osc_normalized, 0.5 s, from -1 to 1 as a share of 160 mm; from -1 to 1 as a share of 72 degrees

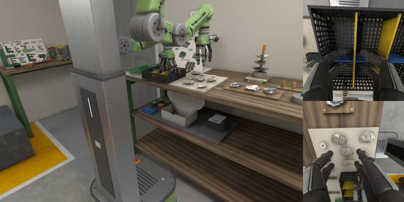R 474 -177 951, 0 0 -100, -100 0 0, 58, tips 18 -59 149, 18 15 157, -18 9 156, -18 -61 148. L 450 63 858, 0 0 -100, -2 100 0, 30, tips 18 23 146, 18 -23 146, -18 -23 146, -18 23 147. Base. Camera -502 -716 1180, 65 65 -40, 69 -72 -6

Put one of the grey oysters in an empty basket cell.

[0.011, 0.121, -0.041, 0.000, 0.002, 0.053, -0.03, 0.000, -0.011, -0.004, 0.000, 0.000, 0.000, 0.000, 0.000, 0.000, 0.000, 0.000, 0.000, -0.002, 0.008, 0.141, 0.000, 0.000, 0.000, 0.53, 0.000, 0.000, 0.000, 0.000, 0.000, 0.000, 0.000, 0.000, 0.000, 0.000, 0.000, 0.000, 0.000, 0.000, 0.000]
